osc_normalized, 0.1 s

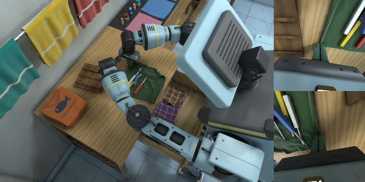R 660 -107 825, -1 0 -100, 100 2 -1, 2. L 668 73 820, 0 -1 -100, -100 -1 0, 2. Base. Camera 263 494 1811, 24 -41 -88, -87 -48 -2

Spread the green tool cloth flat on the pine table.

[0.000, -0.001, 0.000, 0.028, 0.000, 0.000, 0.94, 0.000, 0.000, 0.000, 0.000, 0.000, 0.000, 0.63, 0.000, 0.000, 0.000]
